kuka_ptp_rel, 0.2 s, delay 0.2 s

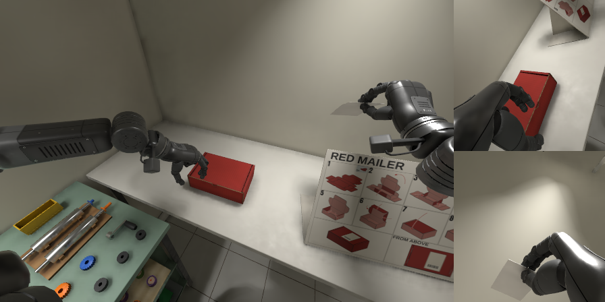R joints 105 63 -97 123 -3 -49 101, 572 -190 1201, 84 22 -49, 50 3 87, 0, tips 15 41 123, 23 52 125, 6 53 125, -10 43 56, -22 41 51. L joints 123 73 -121 126 92 -46 7, 398 231 987, 0 -1 -100, -71 70 0, 47, tips 15 -16 125, 24 -78 125, 6 -78 125, -10 -40 66, -21 -39 59. Torso joints 288. Base. Head 16 38. Camera 97 29 1388, 73 22 -65, 28 -96 -1

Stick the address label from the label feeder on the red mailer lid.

R: PTP_REL {A1 -0.04, A2 0.03, A3 0.00, A4 -0.09, A5 -0.05, A6 0.11, A7 0.05}
L: PTP_REL {A1 -0.02, A2 -0.13, A3 0.00, A4 -0.05, A5 -0.02, A6 0.02, A7 0.08}
L: GRIP(46.7)
SET_base({forward 1.9, left 10.7, turn_left 0.08})
